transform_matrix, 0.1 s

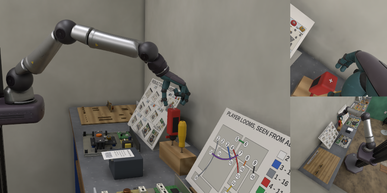R 673 -356 1075, 2 0 -100, 100 3 2, 56, tips 15 11 124, 23 83 126, 6 82 126, -10 40 66, -21 39 60. Base. Camera 216 -1545 1368, 27 94 -21, 96 -27 1
matrix: -0.034 0.999 0.022 0.673 0.999 0.034 0.001 -0.356 0.001 0.022 -1.000 1.075; gripper: 0.056; thumb: 0.015 0.011 0.124; index: 0.023 0.083 0.126; middle: 0.006 0.082 0.126; ring: -0.010 0.040 0.066; little: -0.021 0.039 0.060
base: 0.000 0.000 0.000

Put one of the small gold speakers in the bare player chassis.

matrix: -0.034 0.999 0.022 0.669 0.999 0.034 0.002 -0.349 0.001 0.022 -1.000 1.084; gripper: 0.041; thumb: 0.015 0.022 0.124; index: 0.023 0.072 0.125; middle: 0.006 0.071 0.125; little: -0.021 0.039 0.059
